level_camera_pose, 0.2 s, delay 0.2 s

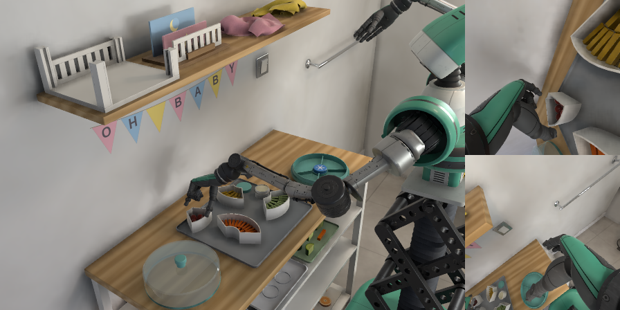R 478 513 1745, -70 60 -39, -16 41 90, 96, tips 15 -12 123, 21 106 124, 4 106 125, -13 107 122, -28 104 102. L -155 935 1244, -40 80 -46, 76 1 -65, 55, tips 15 1 124, 15 -94 126, 6 -44 74, -10 -40 66, -21 -39 60. Base. Camera 1007, -2 51 86, 100 4 0
R619628686430560461484541590096t500500500i500500500m500500500r500500500l500500500 L461734561460580454576501435055t500500500i500500500m500500500r500500500l500500500 B500500500

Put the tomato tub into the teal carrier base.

L461740561460579454576500435055t500501500i501500500
